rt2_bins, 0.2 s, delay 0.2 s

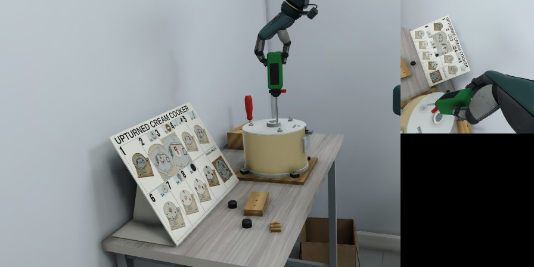R 302 -377 378, -20 -21 -96, 82 -57 -4, 34, tips 24 21 124, 22 72 125, 7 69 125. Base. Camera 1092 635 499, -44 -86 -25, -87 48 -10

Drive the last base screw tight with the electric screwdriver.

0 108 113 131 128 125 111 203 128 128 128 128 128 128 128 128 128 128 128 128
